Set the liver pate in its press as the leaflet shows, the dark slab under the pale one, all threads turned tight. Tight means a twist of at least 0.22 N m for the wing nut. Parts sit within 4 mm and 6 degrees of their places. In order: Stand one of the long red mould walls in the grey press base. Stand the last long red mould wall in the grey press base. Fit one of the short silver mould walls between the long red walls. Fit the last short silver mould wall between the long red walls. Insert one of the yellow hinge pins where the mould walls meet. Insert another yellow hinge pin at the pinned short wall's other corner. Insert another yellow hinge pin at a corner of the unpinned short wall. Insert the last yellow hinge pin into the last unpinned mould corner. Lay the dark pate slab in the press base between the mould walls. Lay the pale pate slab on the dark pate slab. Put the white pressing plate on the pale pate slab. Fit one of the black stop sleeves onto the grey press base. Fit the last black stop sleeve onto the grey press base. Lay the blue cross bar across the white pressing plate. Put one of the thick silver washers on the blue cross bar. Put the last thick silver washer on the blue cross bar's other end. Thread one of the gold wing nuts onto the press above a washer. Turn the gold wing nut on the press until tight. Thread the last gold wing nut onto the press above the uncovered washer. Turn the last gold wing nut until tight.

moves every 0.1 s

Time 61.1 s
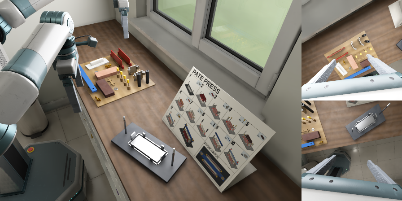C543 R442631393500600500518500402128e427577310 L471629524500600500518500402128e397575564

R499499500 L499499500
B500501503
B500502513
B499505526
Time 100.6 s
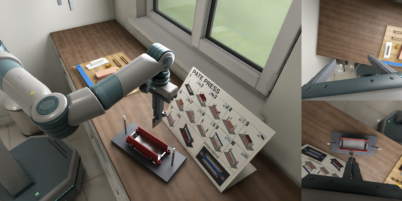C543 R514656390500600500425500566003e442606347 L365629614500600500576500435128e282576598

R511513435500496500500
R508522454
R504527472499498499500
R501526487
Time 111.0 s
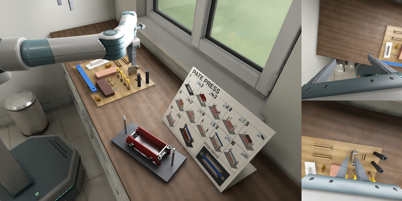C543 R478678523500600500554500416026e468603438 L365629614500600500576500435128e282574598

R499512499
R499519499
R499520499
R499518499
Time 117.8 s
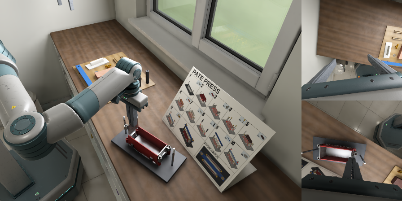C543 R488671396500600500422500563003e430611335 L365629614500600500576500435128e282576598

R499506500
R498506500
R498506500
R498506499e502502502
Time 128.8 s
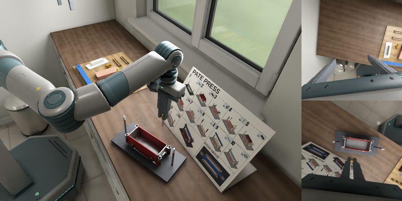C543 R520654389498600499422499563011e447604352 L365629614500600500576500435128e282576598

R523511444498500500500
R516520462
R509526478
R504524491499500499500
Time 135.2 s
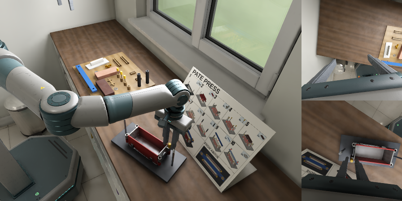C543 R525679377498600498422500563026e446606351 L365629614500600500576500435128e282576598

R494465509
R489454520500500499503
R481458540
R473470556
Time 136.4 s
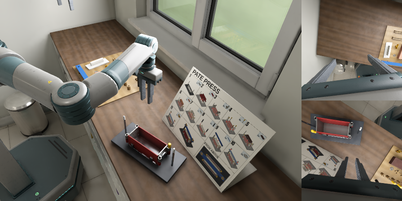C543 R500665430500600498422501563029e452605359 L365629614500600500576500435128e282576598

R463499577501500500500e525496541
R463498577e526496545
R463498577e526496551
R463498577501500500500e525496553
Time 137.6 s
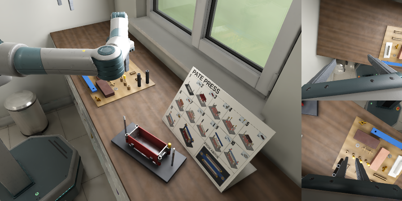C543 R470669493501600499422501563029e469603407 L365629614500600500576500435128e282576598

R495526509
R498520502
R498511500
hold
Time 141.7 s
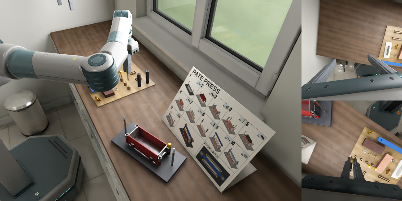C543 R478659472501600501422500563011e466601390 L365629614500600500576500435128e282576598

R525494418
R525494418
R525494418
R526494418
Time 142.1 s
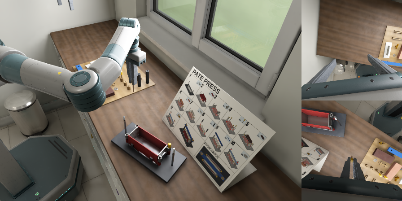C543 R487658447500600501422500563011e458602370 L365629614500600500576500435128e282576598

R526494418
R526494418
R525494417
R525494417
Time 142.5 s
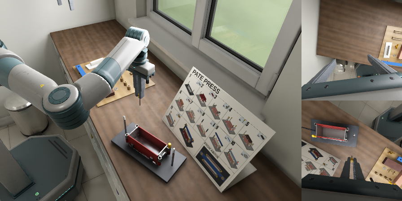C543 R496656422500600501422500563011e449604354 L365629614500600500576500435128e282576598

R526494417e474505469
R526494418e477505474
R526494418e480505478
R526493418e483504482
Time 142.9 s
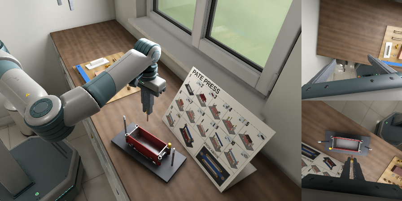C543 R505655397500600501422500563011e440605345 L365629614500600500576500435128e282576598

R525494418e487503487
R524495420e490502491
R522501428e493501495
R519509439e496501498
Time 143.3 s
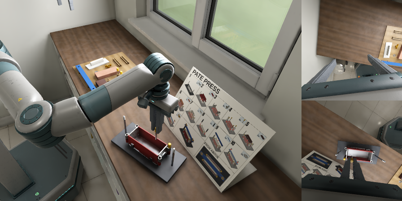C543 R513654373500600501422499563011e436606341 L365629614500600500576500435128e282576598

R513520457e497502499
R507526475
R503525489
R500520496
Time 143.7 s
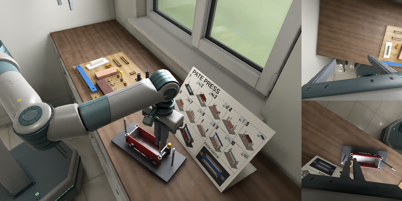C543 R516662365500600500422500563011e435607339 L365629614500600500576500435128e282576598

hold
hold
hold
hold
hold
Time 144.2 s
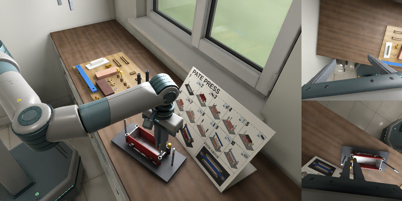C543 R516664364501600500422500563011e435607339 L365629614500600500576500435128e282576598

R499499500
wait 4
R498499500
R498501500
R498503500
R498505500
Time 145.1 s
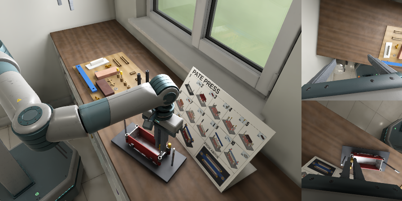C543 R516665364501600500422500563011e435607339 L365629614500600500576500435128e282576598

R498506500
R498506500
R498506500
R498506501
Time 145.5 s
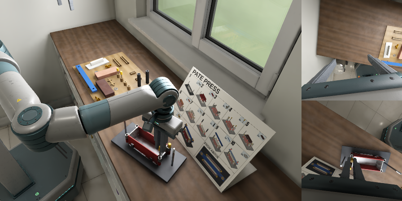C543 R516667364501600500422500563011e434607339 L365629614500600500576500435128e282576598

R498506500
R499506500
R499506500
R499506500
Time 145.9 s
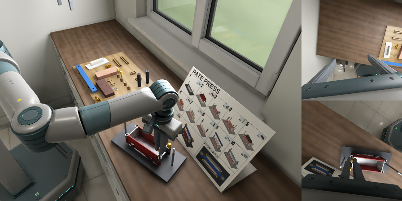C543 R516670365501600500422500563011e434607338 L365629614500600500576500435128e282576598

R498506500
R498506500
R498506500
R498506500
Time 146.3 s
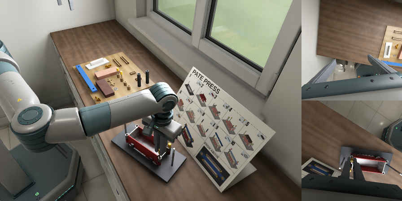C543 R516672365501600500422501563011e434607338 L365629614500600500576500435128e282576598

R498506500
R498506500
R499506500
R499506500
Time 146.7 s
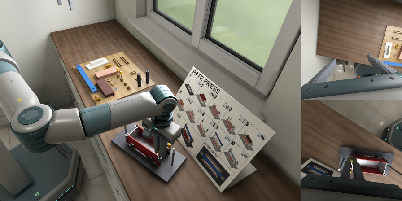C543 R515674364501600500422500563011e434607338 L365629614500600500576500435128e282576598

R499506500
R499507500
R499507500
R499506500
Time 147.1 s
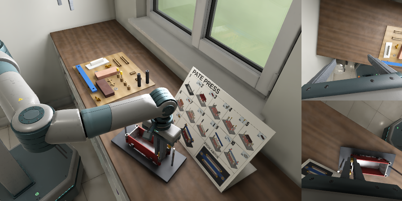C543 R515677365500600500422500563011e434607338 L365629614500600500576500435128e282576598

R499506500
R498506500
R498506500
R498506500
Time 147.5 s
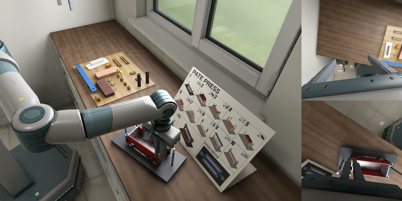C543 R515679365501600500422501563011e434607338 L365629614500600500576500435128e282576598

R499505500
hold
R499498500
hold
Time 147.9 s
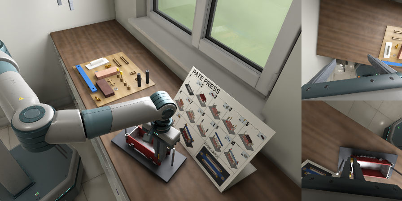C543 R515680365501600500422501563011e434607338 L365629614500600500576500435128e282576598

hold
hold
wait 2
R498499500500500500515
hold
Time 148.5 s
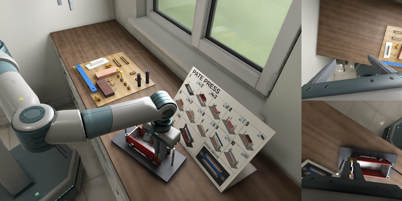C543 R515680365501600500422501563016e434607338 L365629614500600500576500435128e282576598

R499499500
hold
hold
hold
R498490500
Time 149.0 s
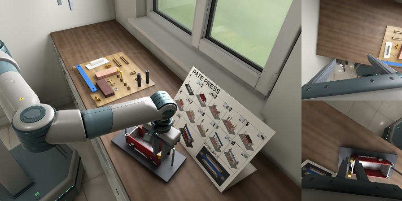C543 R516680365500600500422500563026e434607338 L365629614500600500576500435128e282576598

R498479501
R495463511
R490453524500500500503
R483459544
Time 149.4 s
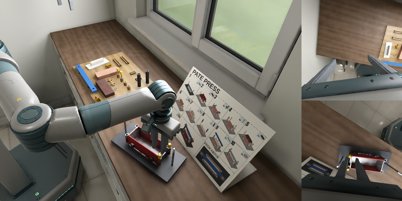C543 R514670368501600500422500563029e434606338 L365629614500600500576500435128e282576598

R477472561
R472486573e511500510
R470493579e515500513
R469497581e518500517
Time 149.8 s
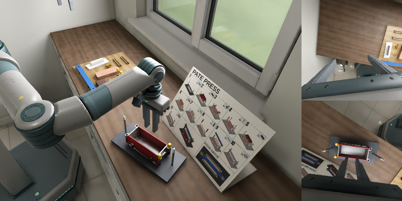C543 R506665390501600499422501563029e436606340 L365629614500600500576500435128e282576598

R469498582e522498521
R469498582e526497526
R469499582e529497531
R469499582
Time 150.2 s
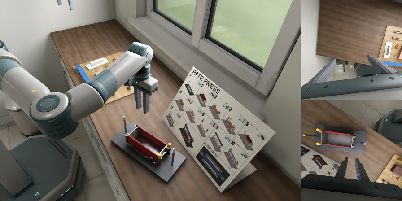C543 R497665415501600499422501563029e443605347 L365629614500600500576500435128e282576598

R469499582
R469498582
R469498582
R469498582e535495555 Le502501500
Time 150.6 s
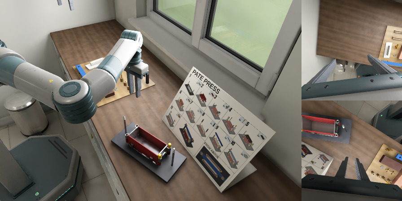C543 R487665440501600499422501563029e453604360 L365629614500600500576500435128e282576598

R469498582e534494560
R469498582e532493564
R469498582e530495568
R469499582e527494572
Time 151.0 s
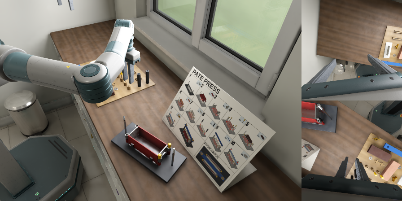C543 R477664465500600499422501563029e462603379 L365629614500600500576500435128e282576598

R470498582
R470498581
R470499579
R472506572
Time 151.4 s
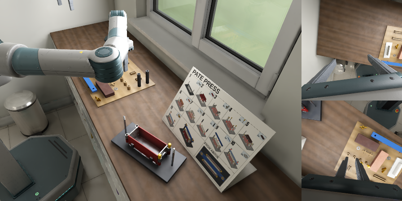C543 R468664490500600499422500563029e468601402 L365629614500600500576500435128e282576598

R476513562
R483522543
R490528525
R495526511
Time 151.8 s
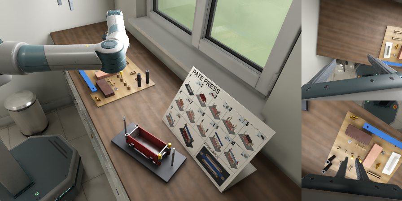C543 R463670503500600499422500563029e470603418 L365629614500600500576500435128e282576598

R498521503
R498512501
hold
hold
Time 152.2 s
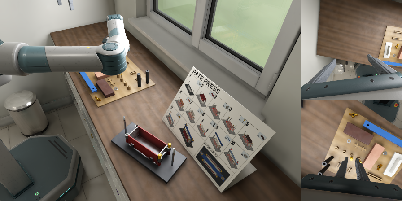C543 R463676504500600500422500563029e470606419 L365629614500600500576500435128e282576598

hold
hold
R501504500
R502510501
R502516502
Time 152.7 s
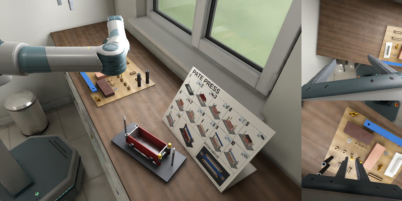C543 R463677504500600500422500563029e470607419 L365629614500600500576500435128e282576598

R501518502
R500516501e500504504
R500511500e500502502
hold
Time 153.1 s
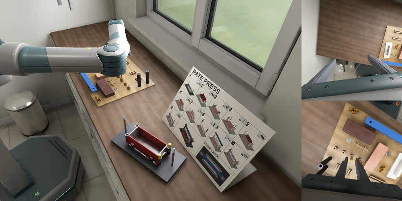C543 R463682505500600500422500563029e470608420 L365629614500600500576500435128e282576598

R500502499
hold
hold
R499499500500500500471
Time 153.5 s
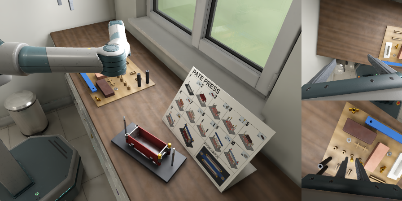C543 R464683505500600500422500563029e470608420 L365629614500600500576500435128e282576598

hold
hold
hold
R499499499
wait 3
R499491499
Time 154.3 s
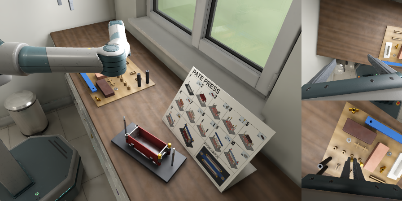C543 R463683505500600500422500563011e470608420 L365629614500600500576500435128e282576598

R499481499
R499462500
R499447497
R503440484
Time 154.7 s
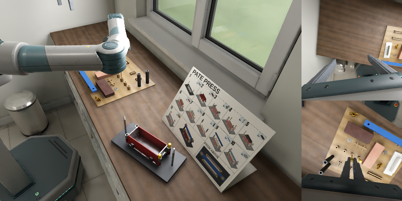C543 R464672505500600500422500563011e470605420 L365629614500600500576500435128e282576598

R507443468
R512458448
R516474433500500500500
R518486424500500500500
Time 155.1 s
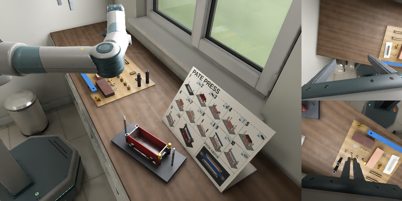C543 R468659490500600501422500563011e469600407 L365629614500600500576500435128e282576598

R519491420
R519492420
R518493420500500500500
R518493420500500499500
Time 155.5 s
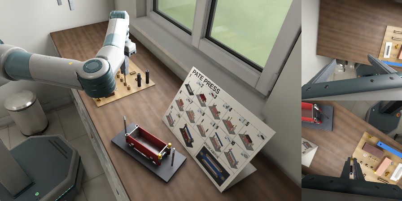C543 R474657468500600501422499563011e464601384 L365629614500600500576500435128e282576598

R519493419
R519493419500500499500
R519493420
R519493420
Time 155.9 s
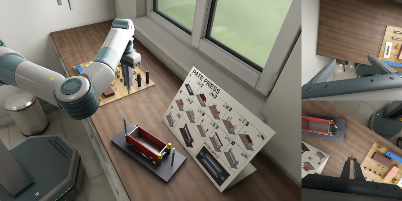C543 R482655441501600502422500563011e454603363 L365629614500600500576500435128e282576598

R519492420
R518493421500500499500e464507454
R517494424e466508460
R515501432e469509467 Le503502500
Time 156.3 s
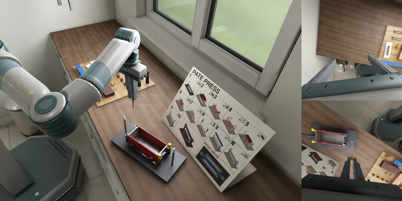C543 R488654417502600503422500563011e443605347 L365629614500600500576500435128e282576598

R512510443500500500500e473508474
R508520461
R504527478
R501524490
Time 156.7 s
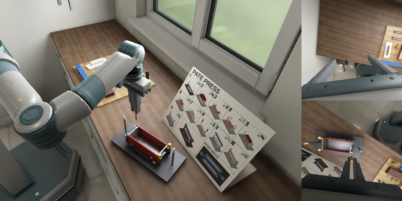C543 R491660405501600503422499563011e436607340 L365629614500600500576500435128e282576598

R500519497
hold
hold
hold
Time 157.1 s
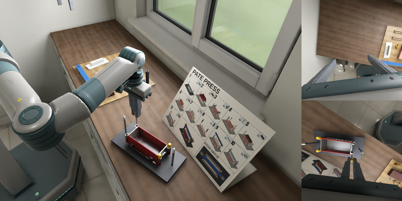C543 R492664404501600502422500563011e435607339 L365629614500600500576500435128e282576598

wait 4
R498499500
hold
hold
R498498500
hold
hold
R499499500
R499501501
R499503501
